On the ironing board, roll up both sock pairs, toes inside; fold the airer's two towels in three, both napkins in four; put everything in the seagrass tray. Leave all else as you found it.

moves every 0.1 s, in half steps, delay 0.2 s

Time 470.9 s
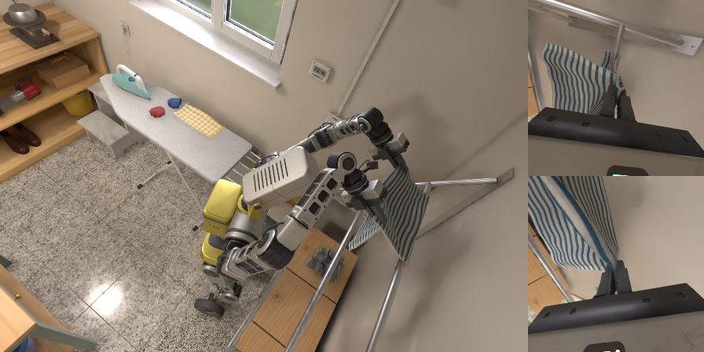C554 R619671337571552452543415471006e541680315 L652671386571551452543414471006e605703450

B447501488
L496498501 B440501486
B436501485
B434501484
B434501484
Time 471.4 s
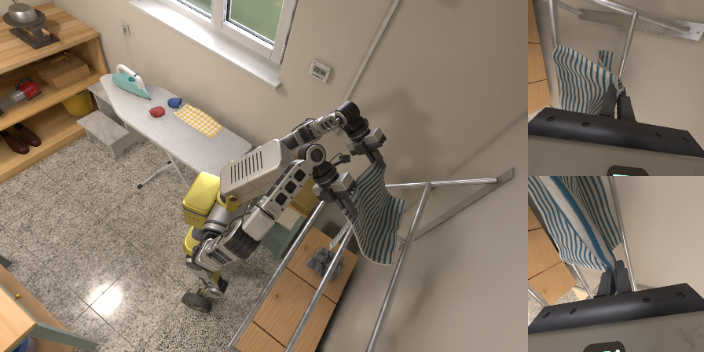C554 R595670340569552449542415469006e516680322 L629671388569551449542414470006e585703454

B437501485
B442501487
B449500488
B459500490
B470500492
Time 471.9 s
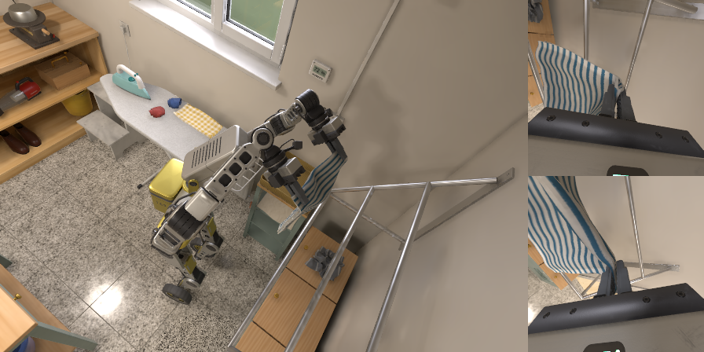C554 R559670347566552445540414467006e481680333 L596670392566551445540414468006e557703461

B481500495
B491500500
B492500510
B483500524
R498498504 L498498504 B470499540
